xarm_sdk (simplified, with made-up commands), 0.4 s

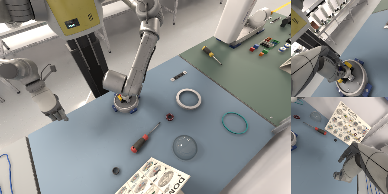R 516 -297 144, 0 0 -100, 100 0 0, 22, tips 14 24 134, 16 77 135, 7 47 80, -11 43 71. L 535 -5 95, -1 -1 -100, 90 -43 0, 11, tips 16 -35 134, 26 -64 135, 7 -62 135, -11 -46 60. Base. Camera 1004 -169 705, -50 31 -81, 58 81 -4
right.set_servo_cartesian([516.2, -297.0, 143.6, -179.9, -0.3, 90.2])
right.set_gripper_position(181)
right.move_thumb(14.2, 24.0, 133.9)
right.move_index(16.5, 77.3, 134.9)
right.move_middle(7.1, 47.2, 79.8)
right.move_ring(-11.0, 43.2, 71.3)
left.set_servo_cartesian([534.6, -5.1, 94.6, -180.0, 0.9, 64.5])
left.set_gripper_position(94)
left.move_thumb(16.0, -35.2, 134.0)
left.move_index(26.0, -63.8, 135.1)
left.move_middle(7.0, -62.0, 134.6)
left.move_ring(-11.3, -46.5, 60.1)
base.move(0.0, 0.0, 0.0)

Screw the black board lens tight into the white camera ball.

right.set_servo_cartesian([516.3, -297.0, 143.5, -179.9, -0.3, 90.2])
right.set_gripper_position(182)
right.move_thumb(14.2, 23.7, 133.9)
right.move_index(16.4, 76.9, 134.9)
right.move_middle(7.0, 46.9, 79.5)
right.move_ring(-11.0, 43.2, 71.4)
left.set_servo_cartesian([533.8, -4.0, 94.8, -179.8, 0.1, 13.7])
left.set_gripper_position(0)
left.move_thumb(16.0, -48.2, 130.0)
left.move_index(24.5, -56.8, 133.0)
left.move_middle(6.7, -57.8, 133.1)
